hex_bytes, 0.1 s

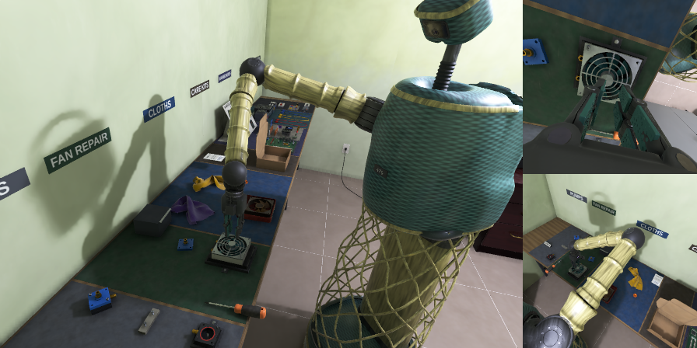R -61 721 869, 1 100 -8, 97 -3 -25, 26. Base. Camera 858, 3 48 88, 100 -6 0

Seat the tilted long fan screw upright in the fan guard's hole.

7CF8408067AF74D70DC4E800800800
